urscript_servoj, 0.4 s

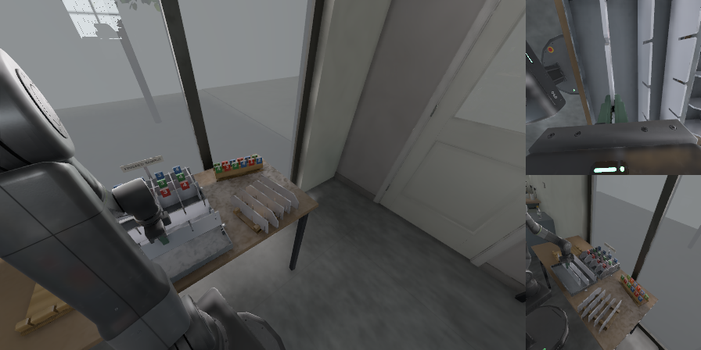R joints 5 20 115 -1 45 -79, 374 -94 138, 0 -1 -100, 96 -27 1, 4. Torso joints 448. Base. Head -49 38. Camera -114 -65 701, 52 -59 -62, -75 -66 0
servoj([0.0844, 0.3467, 2.0061, -0.0109, 0.7848, -1.3755])
rq_move(245)
set_torso([0.448])
set_base([0.000, 0.000, 0.0000])
set_head([-0.8490, 0.6699])

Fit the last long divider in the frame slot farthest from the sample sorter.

servoj([0.0939, 0.4043, 2.0329, -0.0185, 0.7024, -1.3932])
rq_move(254)
set_base([0.000, 0.000, -0.0001])
